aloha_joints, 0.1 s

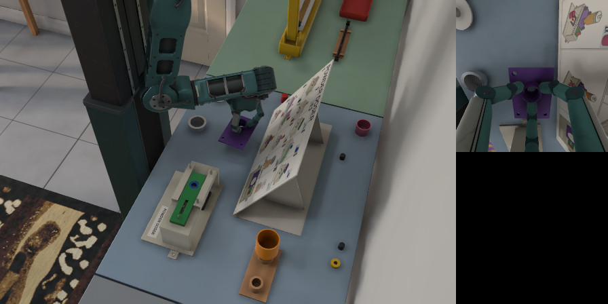R joints -32 -21 113 39 -107 75, 166 133 80, -3 0 -100, 81 -59 -2, 30, tips 0 -25 151, 20 11 151, -20 11 151. Torso joints 786. Base. Camera 452 -787 1159, -21 58 -78, 94 34 0
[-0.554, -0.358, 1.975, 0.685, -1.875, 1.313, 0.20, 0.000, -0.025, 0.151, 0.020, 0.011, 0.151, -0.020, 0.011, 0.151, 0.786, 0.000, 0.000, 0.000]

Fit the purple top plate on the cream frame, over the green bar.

[-0.479, -0.339, 2.047, 0.719, -1.914, 1.458, 0.10, 0.000, -0.014, 0.147, 0.005, 0.003, 0.144, -0.006, 0.004, 0.144, 0.786, 0.000, 0.000, 0.000]
